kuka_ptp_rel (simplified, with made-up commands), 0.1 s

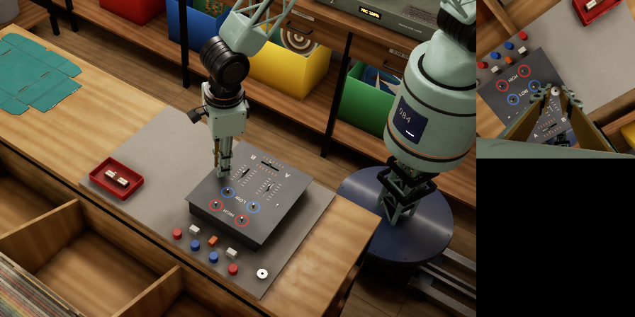R joints 2 41 101 0 38 -167, 812 -22 112, 0 0 -100, -26 -97 0, 24. Torso joints 166. Base. Camera 1253 761 1154, -35 -56 -75, -87 49 4

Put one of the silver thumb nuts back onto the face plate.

PTP_REL {A1 0.00, A2 0.13, A3 0.12, A4 0.00, A5 -0.27, A6 0.00}
GRIP(0.0)
